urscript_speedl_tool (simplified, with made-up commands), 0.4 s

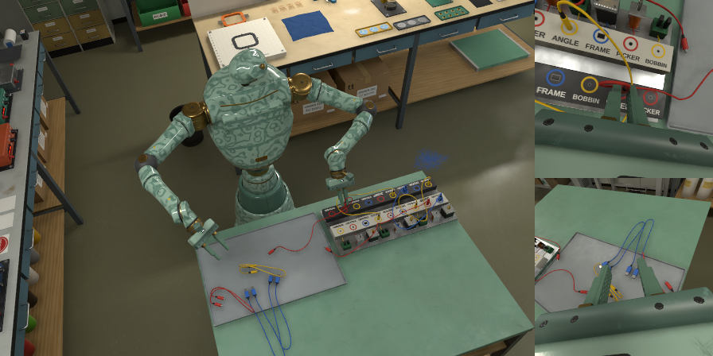R -297 1395 820, 66 58 -49, -60 1 -80, 40. L 191 1551 1128, 16 82 -55, -96 -1 -29, 10. Base. Camera 1640, -7 77 64, 100 9 0

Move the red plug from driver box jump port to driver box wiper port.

right: speedl(in_tool([0.000, 0.000, 0.000, 0.00, 0.00, 0.00]), a=5)
right: rq_move(163)
left: speedl(in_tool([-0.020, 0.001, 0.029, 0.00, 0.00, 0.00]), a=5)
left: rq_move(254)
set_base([0.000, 0.000, 0.000])
